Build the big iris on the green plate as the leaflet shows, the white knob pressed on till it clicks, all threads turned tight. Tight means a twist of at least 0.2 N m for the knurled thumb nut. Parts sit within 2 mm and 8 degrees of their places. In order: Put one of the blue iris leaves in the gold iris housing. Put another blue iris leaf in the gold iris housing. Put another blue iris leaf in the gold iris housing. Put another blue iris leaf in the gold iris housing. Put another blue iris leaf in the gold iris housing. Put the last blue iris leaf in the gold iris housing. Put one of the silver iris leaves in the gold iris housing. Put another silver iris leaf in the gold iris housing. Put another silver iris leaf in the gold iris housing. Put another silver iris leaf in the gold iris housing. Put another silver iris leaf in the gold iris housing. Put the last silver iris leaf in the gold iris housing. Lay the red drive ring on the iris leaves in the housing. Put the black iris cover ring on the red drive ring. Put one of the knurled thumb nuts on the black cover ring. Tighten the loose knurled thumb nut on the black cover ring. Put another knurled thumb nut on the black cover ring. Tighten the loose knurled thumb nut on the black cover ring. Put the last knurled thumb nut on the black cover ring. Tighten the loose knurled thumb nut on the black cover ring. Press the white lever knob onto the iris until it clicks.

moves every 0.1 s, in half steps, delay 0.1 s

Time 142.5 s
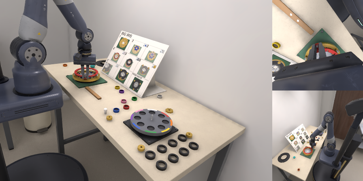C525 R439603503499600504401500486011e410470473

R500506498
hold
R500500498
R500500498498500500500
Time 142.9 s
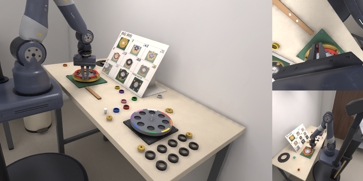C525 R439604503499600504401500486011e411471474

R502502498496500501500
R502502500496500499500
R500502500
R498502500498500500500
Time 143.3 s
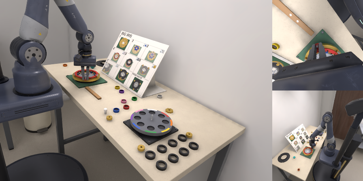C525 R439605503500600502401500486011e412471475

R500502498498500500500
R500502500
hold
R500500500500500500500
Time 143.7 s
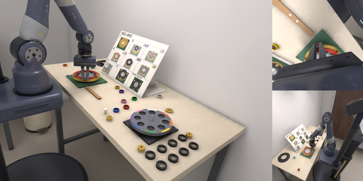C525 R439605503500600500401500486011e412471476

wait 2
R500500500500500500511
hold
R500500498
hold
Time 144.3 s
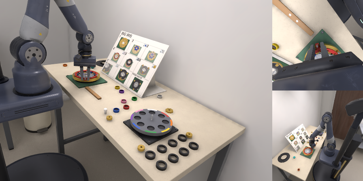C525 R439605503500600500401500486022e412471476

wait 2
R500494500
R500488500
R501476504500498500500
R502466512500492500507
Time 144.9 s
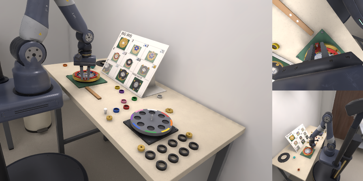C525 R439604503500600500401500486022e410470474

R505460532500480500500
R510464557500466500515
R514476585500450500500
R518490605500438500512
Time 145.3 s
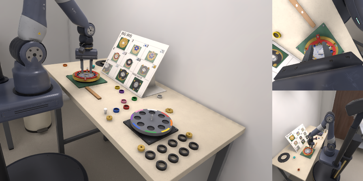C525 R440596513500600500406500467039e408470475

R518496615500432500500
R519498619500428502512
R520500621502428502500
R520500621502428500513
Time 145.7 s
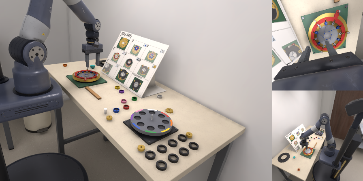C525 R444595538500600499436499423060e414477491

R519500617502430500500
R519500619502430502513
R519500619502430502500
R519498619502428500512
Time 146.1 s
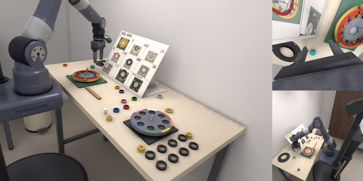C525 R448595565499600500484499401082e418487507

R519498619502428500500
R519500617502430500510
R517506607502436500500
R515512591502446500504
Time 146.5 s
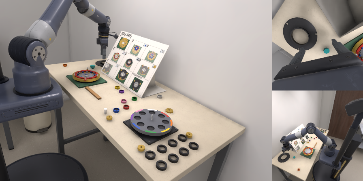C525 R452595592500600499538499407101e422504523

R512520567502460500500
R509524541502474500500
R504522520502486500500
R501516506
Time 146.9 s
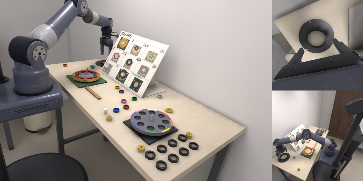C525 R454600605500600499561500421104e423517530

R500508498
hold
hold
hold
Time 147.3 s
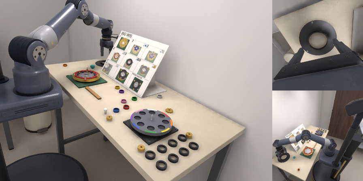C525 R454602605500600500562500421104e423517531

hold
hold
hold
R499496496
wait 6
R501512496
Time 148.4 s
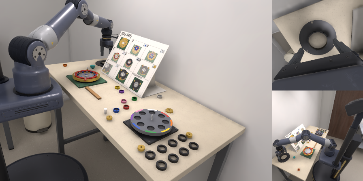C525 R454602605500600500562500421104e423517530

R501528496
R502536498500502500500
R500536498
R499528496
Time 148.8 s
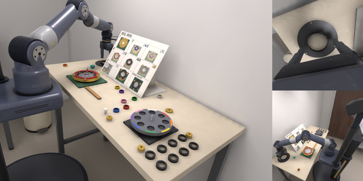C525 R454608605500600500561500421104e424520532

R499516496
hold
R500500498
R500498498502500500460
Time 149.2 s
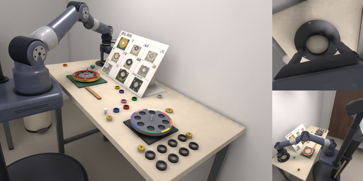C525 R454612605500600500561500421104e424521532

R500498498502500500460
R502498498500500500460
R502498498500500500460
R500498498500500500460
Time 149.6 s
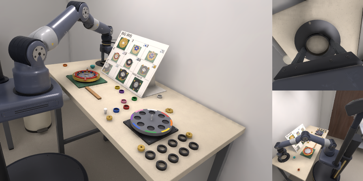C525 R454612605500600500561500421084e424521532

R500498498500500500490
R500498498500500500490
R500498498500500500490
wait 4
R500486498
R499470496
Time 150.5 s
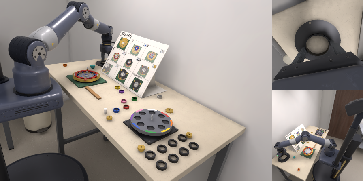C525 R454611605500600500561500421083e424521532

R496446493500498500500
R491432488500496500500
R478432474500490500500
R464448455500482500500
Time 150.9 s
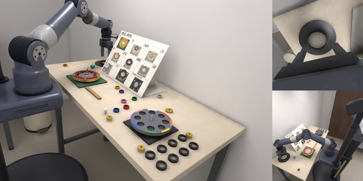C525 R452599602500600500564500423084e422511528

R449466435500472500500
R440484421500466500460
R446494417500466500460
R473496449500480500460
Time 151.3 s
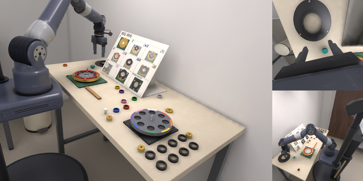C525 R440594586501600501580500440064e415494517

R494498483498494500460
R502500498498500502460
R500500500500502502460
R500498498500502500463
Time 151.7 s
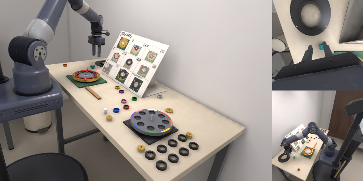C525 R440594584500600500582500442028e415493516

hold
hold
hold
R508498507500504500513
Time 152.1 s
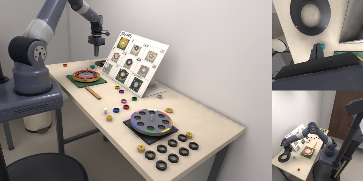C525 R440594584500600500581500442000e414493516

R517498521500510500540
R531500538500518500540
R542502554500524500540
R548508561500526500540
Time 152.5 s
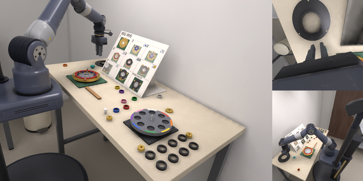C525 R446595593500600500573500432028e418501522

R545516558502524500540
R532524544502518500540
R520526526500512500540
R508522510500506500540
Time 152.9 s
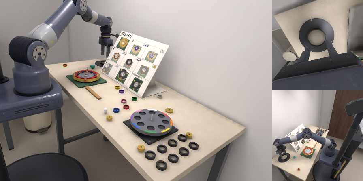C525 R453600604500600499563500422064e423514529

R502516502502502500540
R500508498
hold
hold
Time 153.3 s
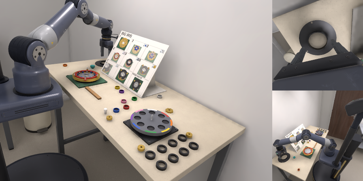C525 R453602604500600500562500422100e423516530

hold
hold
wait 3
R500512498
R501526496500500498500
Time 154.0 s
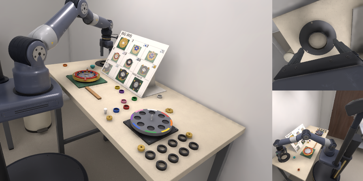C525 R453603604500600500562500422104e423516530

R501536496
R500534498
R500528498
R499518496
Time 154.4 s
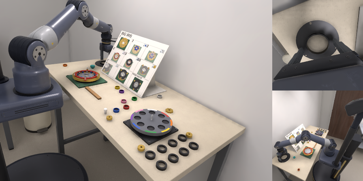C525 R454611604501600500562500422104e424520532

hold
hold
R500496498500500500460
R500498498500500500460
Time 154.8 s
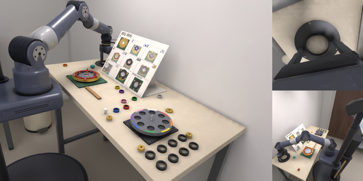C525 R454612604501600500562499422104e424520532

R500498498500500500460
hold
hold
hold
R500498498500500500460
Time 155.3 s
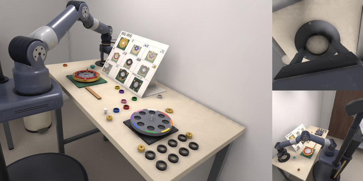C525 R454612604501600500562499422086e424520532

R500498498500500500460
R500498498500500500490
R500498498500500500490
R500498498500500500490
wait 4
R499484496
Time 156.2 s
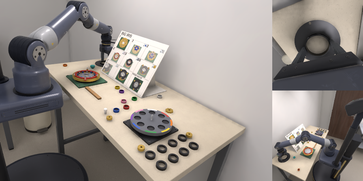C525 R454612604500600500562499422083e424520532

R499468496
R496446491500496500500
R490432482500492500500
R478430462500486500500
